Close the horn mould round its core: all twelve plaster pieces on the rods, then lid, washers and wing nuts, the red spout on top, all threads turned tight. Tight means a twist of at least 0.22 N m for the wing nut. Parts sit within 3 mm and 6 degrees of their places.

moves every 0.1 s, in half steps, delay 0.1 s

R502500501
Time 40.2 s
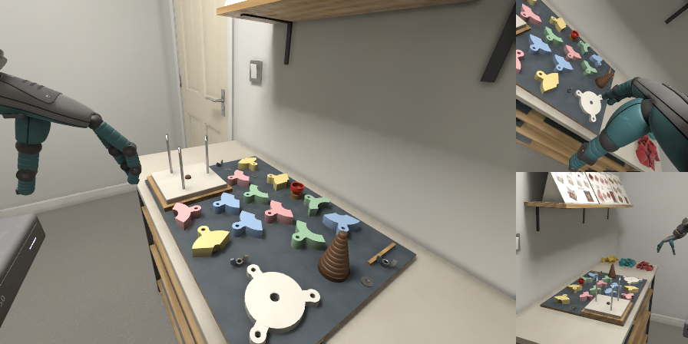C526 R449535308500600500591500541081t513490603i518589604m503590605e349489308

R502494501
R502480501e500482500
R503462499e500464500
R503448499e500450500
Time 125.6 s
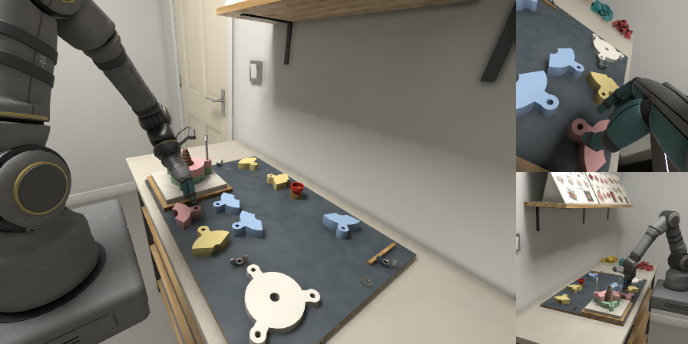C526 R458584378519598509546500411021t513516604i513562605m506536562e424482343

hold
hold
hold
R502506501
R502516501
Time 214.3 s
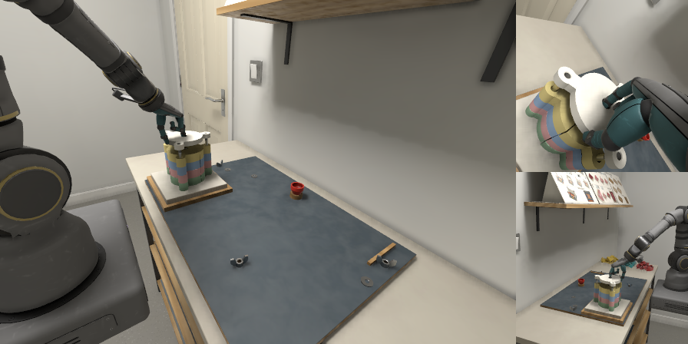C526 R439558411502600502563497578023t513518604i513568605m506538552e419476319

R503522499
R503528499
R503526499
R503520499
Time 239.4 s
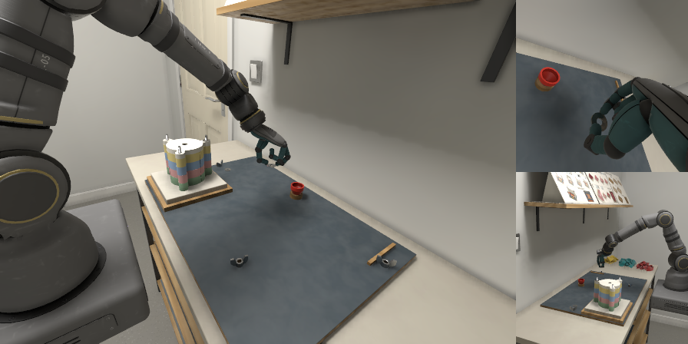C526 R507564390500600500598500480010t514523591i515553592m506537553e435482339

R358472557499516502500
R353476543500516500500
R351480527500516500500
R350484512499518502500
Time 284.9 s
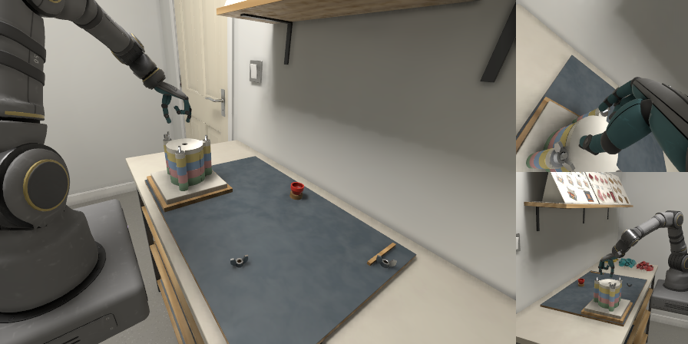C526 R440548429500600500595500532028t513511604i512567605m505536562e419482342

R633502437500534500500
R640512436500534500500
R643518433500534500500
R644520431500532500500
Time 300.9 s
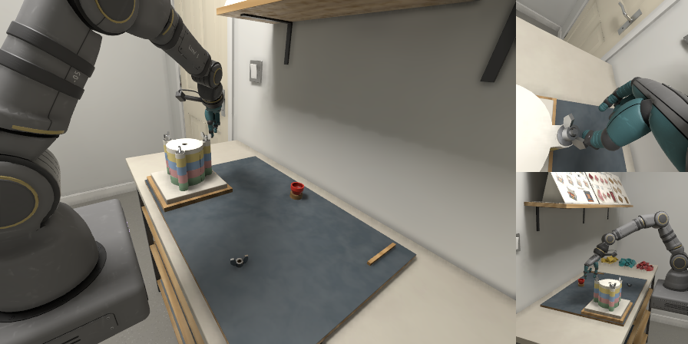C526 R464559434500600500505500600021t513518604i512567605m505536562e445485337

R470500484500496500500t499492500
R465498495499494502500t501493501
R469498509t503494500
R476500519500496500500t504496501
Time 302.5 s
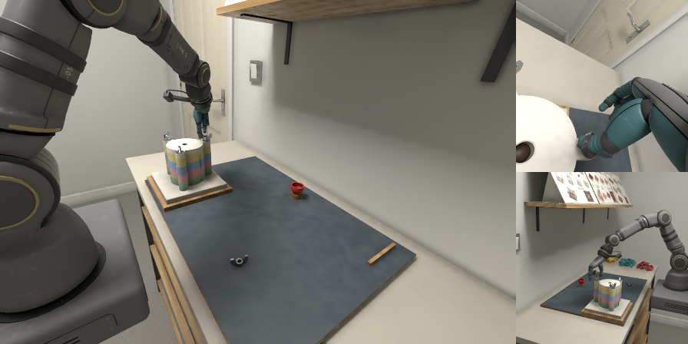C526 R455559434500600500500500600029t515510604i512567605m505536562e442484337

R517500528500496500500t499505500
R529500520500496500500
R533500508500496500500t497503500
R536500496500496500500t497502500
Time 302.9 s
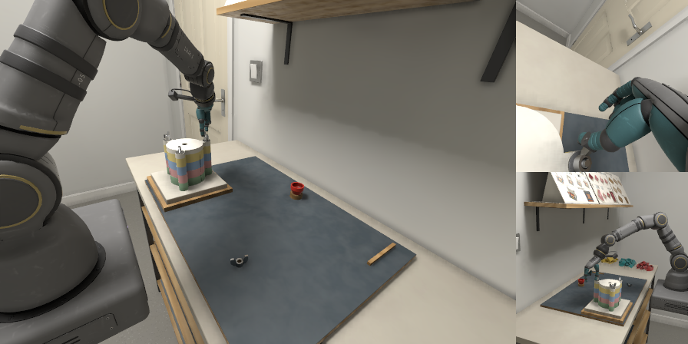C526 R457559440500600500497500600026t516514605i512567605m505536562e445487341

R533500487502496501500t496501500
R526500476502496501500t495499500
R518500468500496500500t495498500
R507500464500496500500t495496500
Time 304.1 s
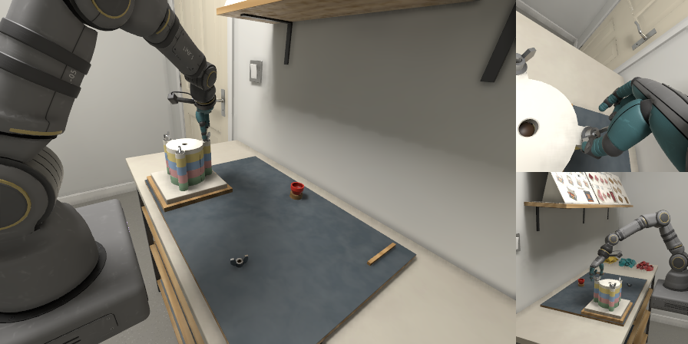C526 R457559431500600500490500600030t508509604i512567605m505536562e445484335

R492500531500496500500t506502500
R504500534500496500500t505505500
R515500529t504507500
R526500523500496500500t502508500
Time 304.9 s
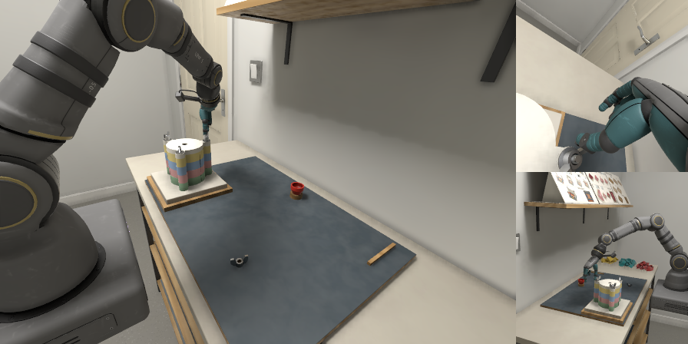C526 R458559440500600500485500599027t518512604i512567605m505536562e450489341

R522500470500496500500t494501500
R512500464500496500500t494498500
R499500463500496500500t495495500
R485500466500496500500t497493500
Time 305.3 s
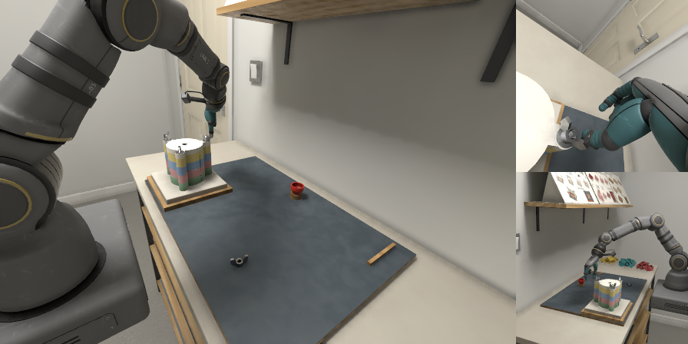C526 R462559436500600500483500598021t513518604i512567605m505536562e451489338

R478500474500496500500t499492500
R476500484500496500500t500492500
R475500493t502493500
R477500500499496502500t503495500
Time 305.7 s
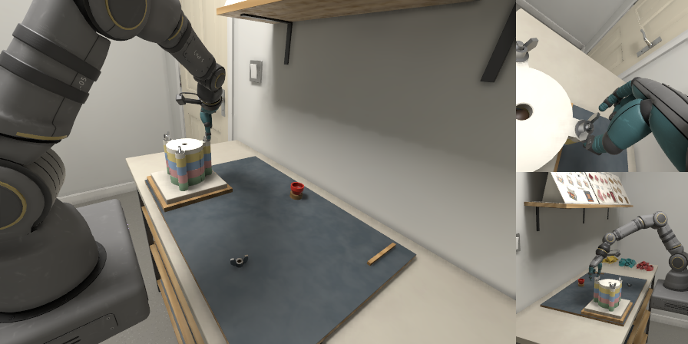C526 R460560431500600500481500598026t509514604i512567605m505536562e449486334

R477498504t505497500
R479498509t506499501
R482498513500500500500t507501501
R486498514t508503501
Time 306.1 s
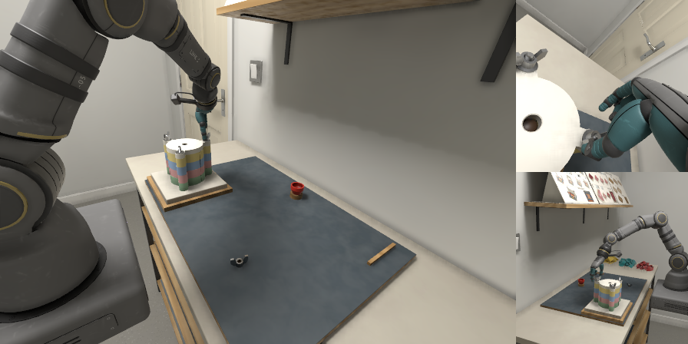C526 R456560431500600500478500598032t508507604i512567605m505536562e449486335

R491498514t509506501
R492498514t509508501
R496498516t509511500
R498500516t509513500
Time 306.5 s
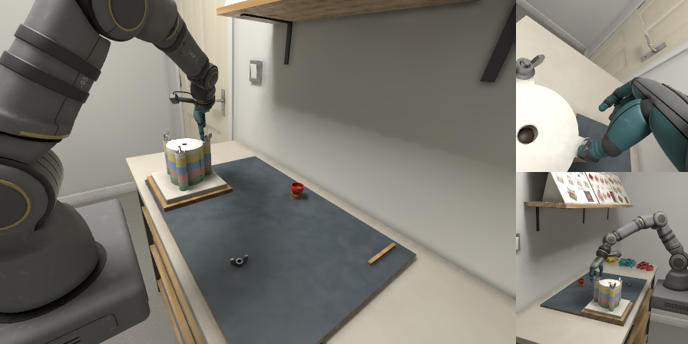C526 R454560434500600500478500598037t510502604i512567605m505536562e448486337

R500500517t508515500
R501498515t507518500
Rt505520499
Rt503522499
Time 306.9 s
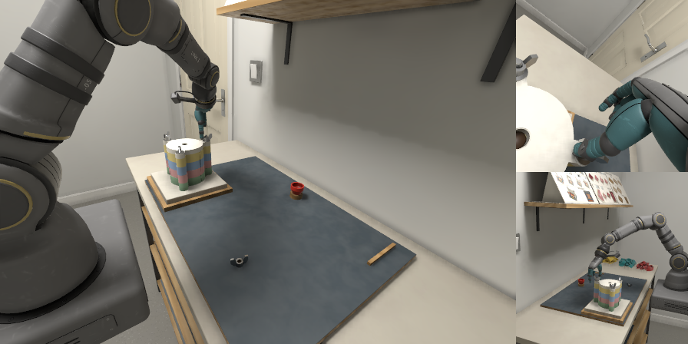C526 R454560436500600499478500598038t515501604i512567605m505536562e449488338

Rt502524498
Rt502525498
Rt501526498
R498498510t501527497
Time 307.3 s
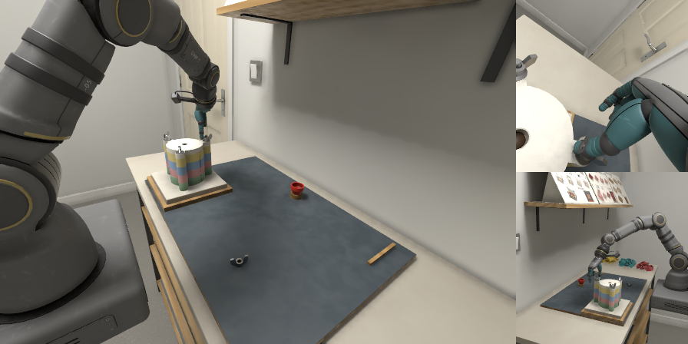C526 R454560436500600499478501598036t516503604i512567605m505536562e449488338

Rt501527497
Rt500528496
R496498509t500528496
R494496500t500529495
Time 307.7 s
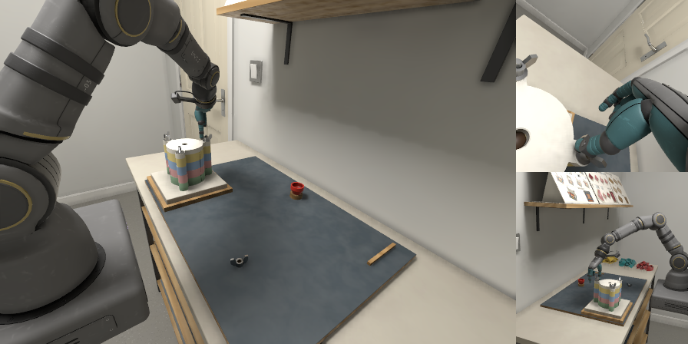C526 R454560435500600499478501598033t515506605i512567605m505536562e449488338

R491490490t500529495
R492474488
R496456494t501525494
R499460502t500520495
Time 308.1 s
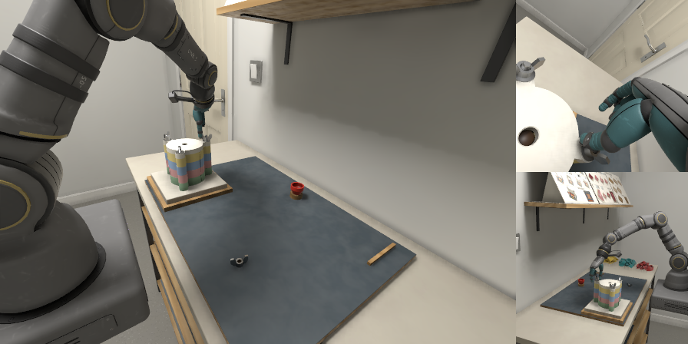C526 R453559434500600500478500598025t514514605i512567605m505536562e448486336

R502478501t498499500
Rt498482504
Rt498479504
Rt499484502
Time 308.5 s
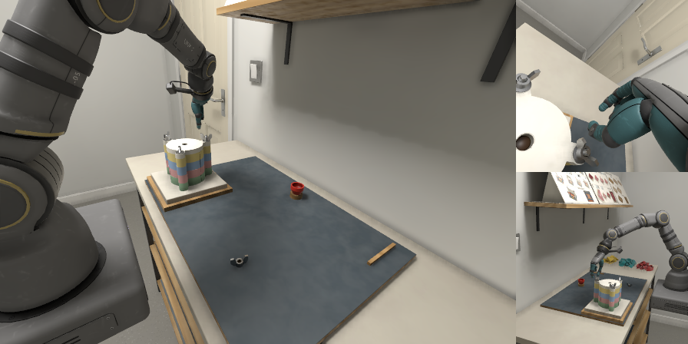C526 R453553433500600500478500598012t513527602i512567605m505536562e446485335

hold
hold
R503490499
R504480495500498500500e504500491
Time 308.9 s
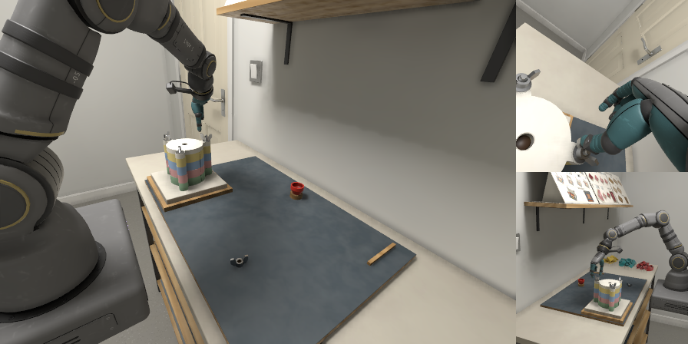C526 R453553433500600500478500598028t512512604i512567605m505536562e446485335

R512470479500488500500
R523468457500478500500
R537476426500462500500
R547492400500448500500
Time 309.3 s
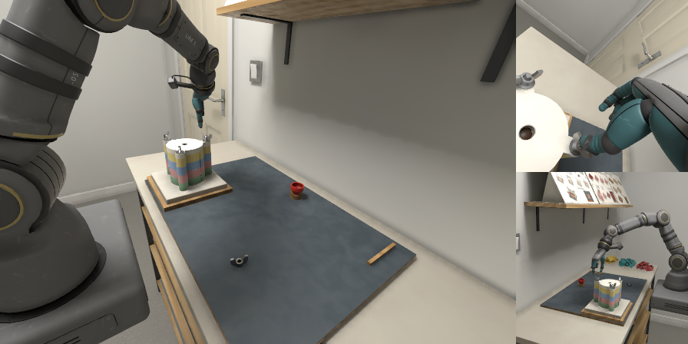C526 R454550431500600500474500597028t512511604i512567605m505536562e447484331

R557510378499436502500
R561524367499428502500
R561536361499428502500
R558544359499428502500
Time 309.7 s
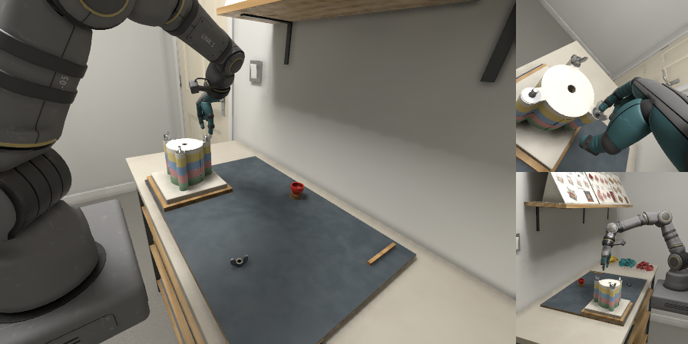C526 R464550410501600500439500579028t512511604i512567605m505536562e453485321

R553552360497430501500
R553558362497430501500
R551564365498432499500
R550568367498432499500
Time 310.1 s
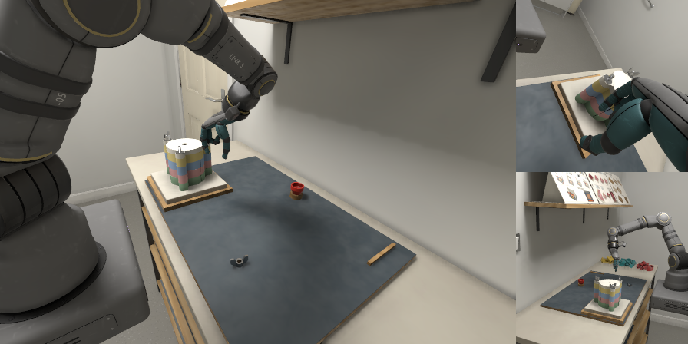C526 R474559384500600501411500545028t512511604i512567605m505536562e460489311

R550572369498432499500
R552576370497434501500
R552578374497436501500
R549578382498440499500
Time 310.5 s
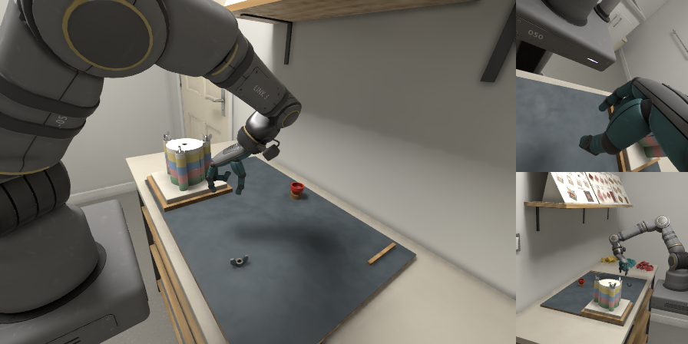C526 R483571360500600501400500504028t512511604i512567605m505536562e466495305

R540572402498448499500
R531564424498460499500
R518548451496474499500
R512532475498486499500
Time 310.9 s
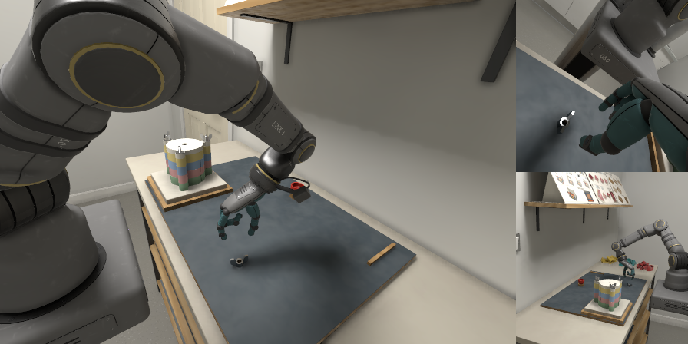C526 R491585341499600501404500471028t512511604i512567605m505536562e470500300

R504516491498494499500
hold
hold
hold
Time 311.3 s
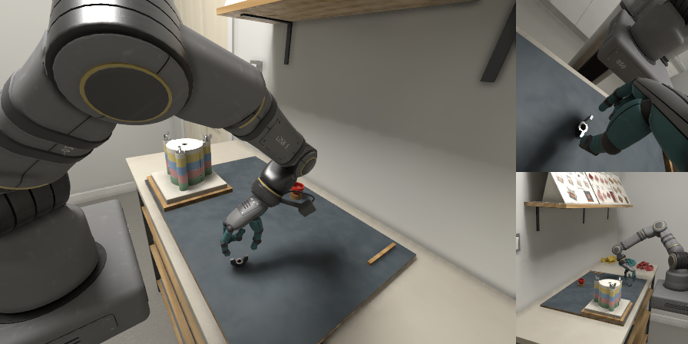C526 R493589338500600500406500465028t512511604i512567605m505536562e471502300

hold
hold
R499500502
hold
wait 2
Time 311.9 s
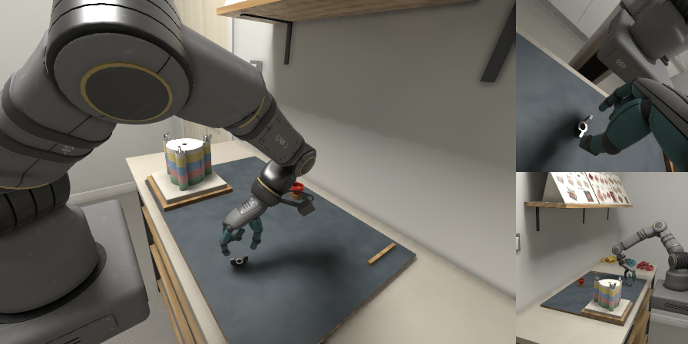C526 R492589338500600500406500465028t512511604i512567605m505536562e471502300

R500506500
R500512500
R500522500
R500526500500498500500
R500524500
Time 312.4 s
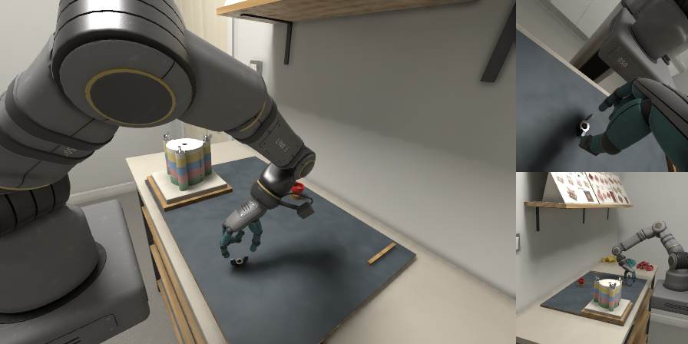C526 R492591338500600500406500465028t512511604i512567605m505536562e472503300

R500518500
R500510500
R500504500
hold
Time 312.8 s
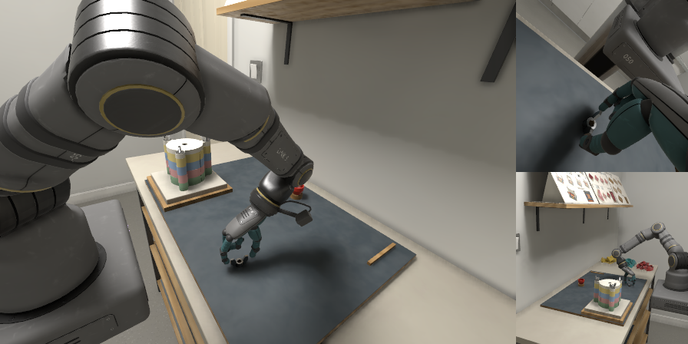C526 R492595338500600500407500464028t512511604i512567605m505536562e474505301

R500500500
hold
Rt500503500i500497500
R500502500t500506500i500495500
R500504500
Rt500504500i500495500
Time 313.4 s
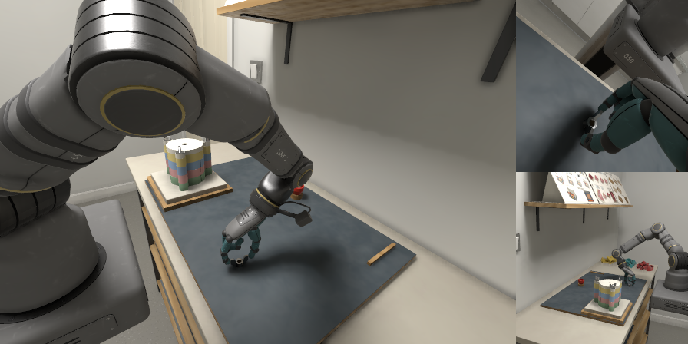C526 R492595338500600500407500464023t512515604i512564605m505536562e474505301

Rt500501500i500498500
Rt500504499i501494499m500500499
Rt501509499i502491499m500500497
Rt501510498i502489498
Rt501511498i501489498m500500497
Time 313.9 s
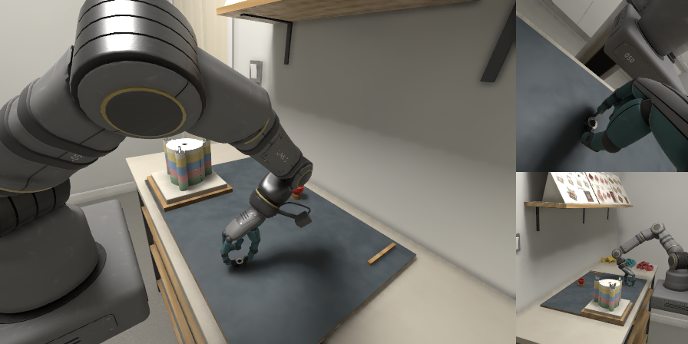C526 R492596338500600500407500464021t513516604i513562605m505536560e474506301

Rm500500497
R502498501
R499490502m500500497
R495476509500504500500
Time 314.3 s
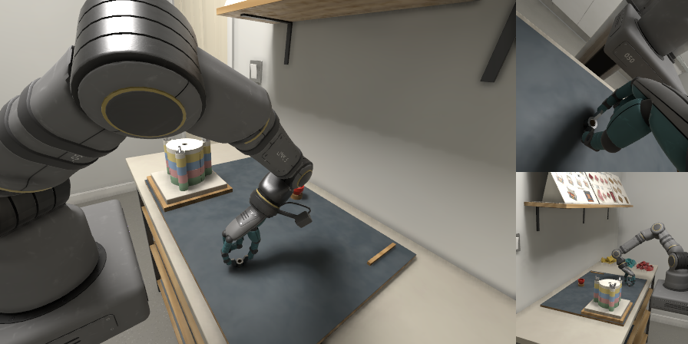C526 R492596338500600500407500464020t513516604i513562605m505536557e474506301

R484454524500510500500
R473434543500516500500m500500498e478468502
R459418568500524500500
R448408587500530500500
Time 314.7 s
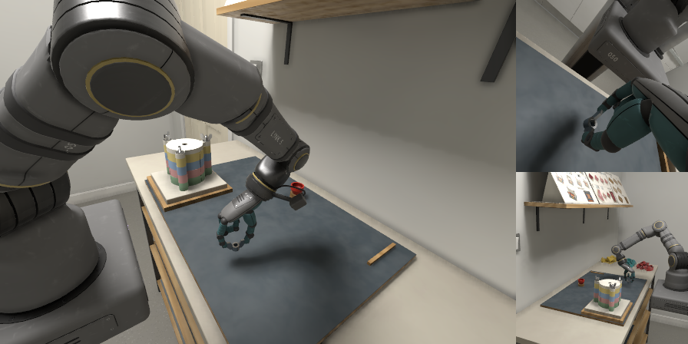C526 R489587344500600500404500471020t513516604i513562605m505536555e471502301

R438404602500536500500m500501499
R433406609500538500500
R428412612501540503500
R425418613501540503500
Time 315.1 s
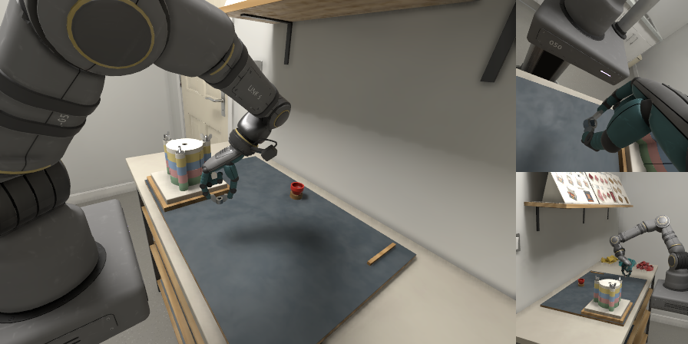C526 R477569362501600499400501493021t513516604i513562605m505537553e465493306

R418426614501542503500
R414434615502544501500
R408446613502544501500
R408460606502542501500
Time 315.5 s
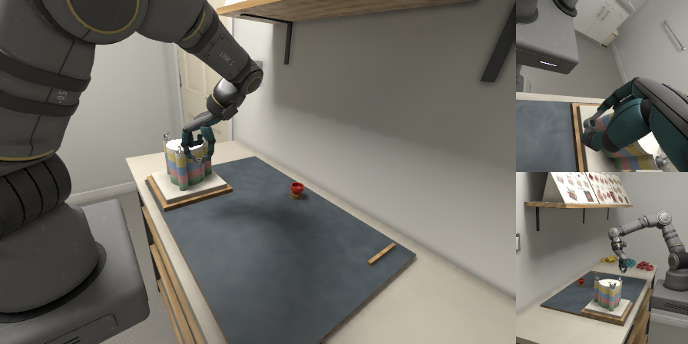C526 R462556383501600499402501520021t513516604i513562605m505537553e458487313

R421476590501536503500
R438490568504530501500
R463500542504520501500
R481506521
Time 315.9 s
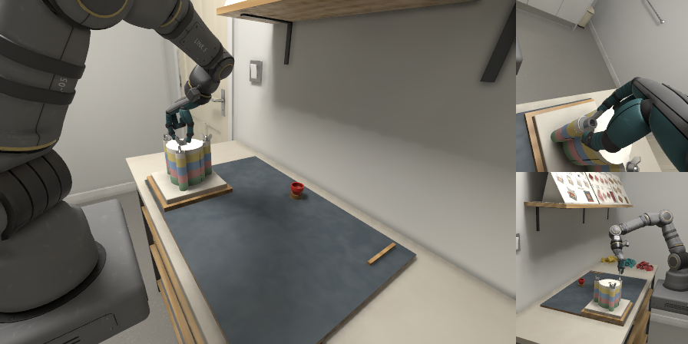C526 R448552399500600499409501540021t513516604i513562605m505537553e453484319

hold
hold
hold
hold
hold
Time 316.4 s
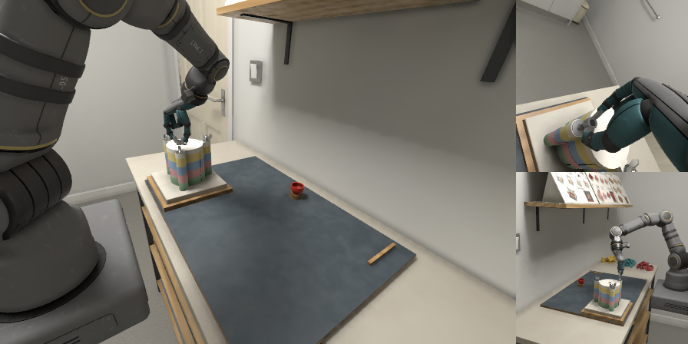C526 R446553401500600500410500543021t513516604i513562605m505537553e452484319

R500502500
R500504500
R500510500
R502512501499500502500
R502516501
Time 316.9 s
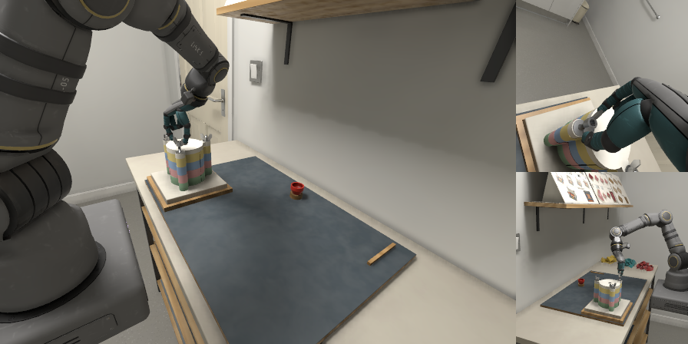C526 R446554401500600500410500543021t513516604i513562605m505537553e453484320

R502516501
R501514498
R501510498
hold
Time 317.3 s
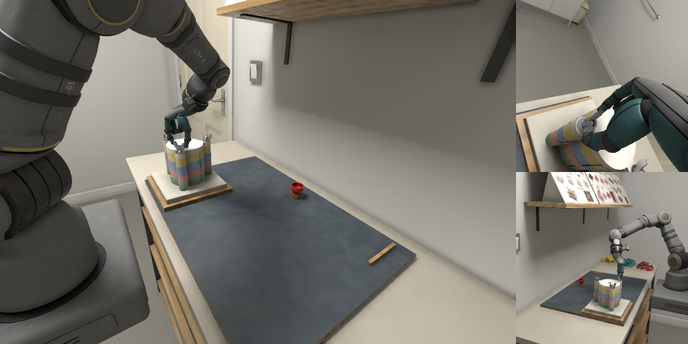C526 R446557401499600500410499543021t513516604i513562605m505537553e454485320

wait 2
Rt501505499i501494499
Rt499500500i500499500
Rt500499500i500501500
Rt500499500i500502500
Rt500498500i500502500
Rt500497500i500503500
hold
Ri500502500m500499504
Rm500500505
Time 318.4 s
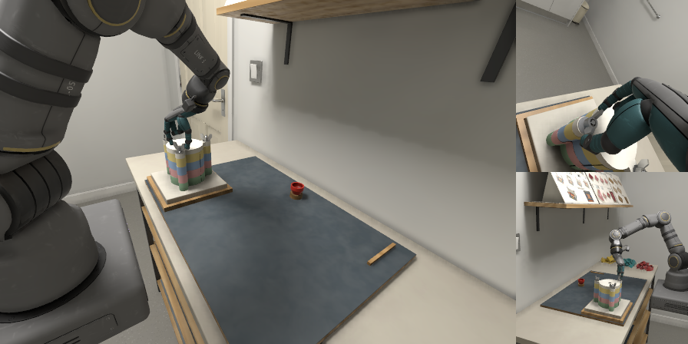C526 R446557401499600500410499543027t513512604i513566605m505537553e454485320

Ri500501500m500500505
R502502507m500500505
R504506523m500500504
R499508532m500500503
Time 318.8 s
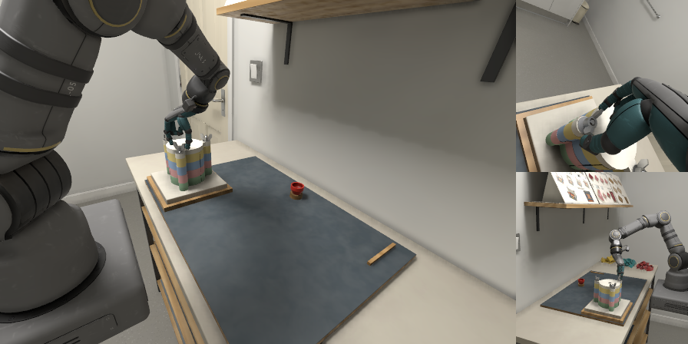C526 R446558402499600500410499543028t513512604i512567605m505537560e455486321

R486504531
R482500514
R489498489501498498500
R496498471
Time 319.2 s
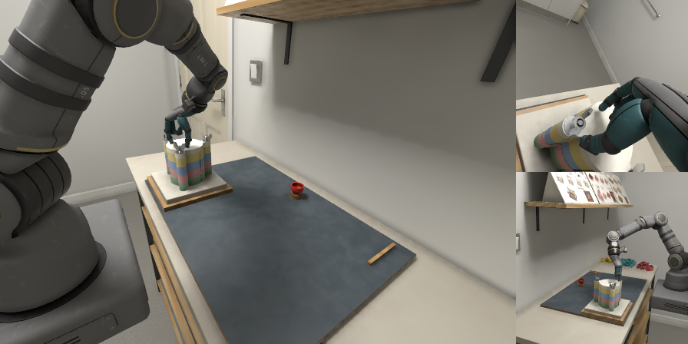C526 R444559406499600500409499542028t513512604i512567605m505537562e457488325

R495498464500496500500
R486500469500496500500
R478500474500496500500t502499501
R470500482500496500500
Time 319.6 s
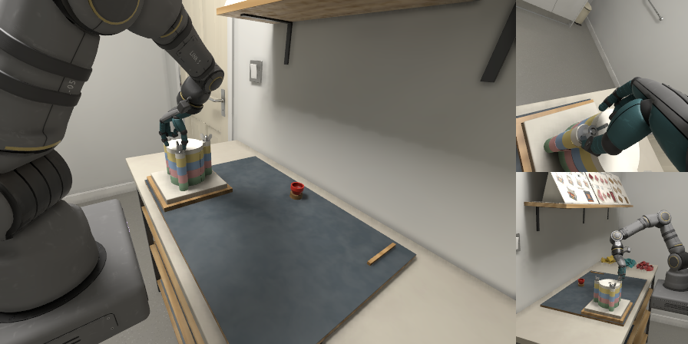C526 R442559401500600500409500540028t510511604i512567605m505537562e454485321

R466500494500496500500t504500501
R467500507500496500500t505503500
R472500517500496500500
R480500524499496502500t503506500
